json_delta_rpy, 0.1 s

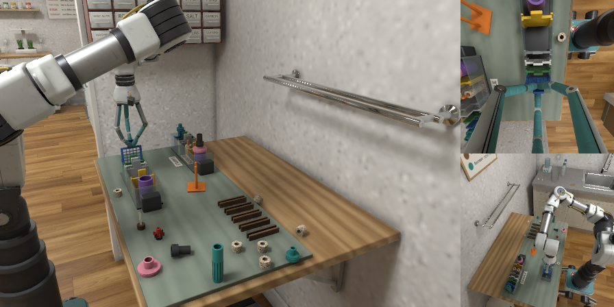R 374 169 921, 0 6 -100, -85 52 3, 2, tips 0 -5 199, 5 3 199, -9 7 200. Base. Camera 185 -972 1332, 41 83 -38, 90 -44 0

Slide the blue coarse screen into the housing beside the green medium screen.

{"arm": {"position": {"x": 0.3, "y": 0.0, "z": -9.5}, "grip": 0.00}}
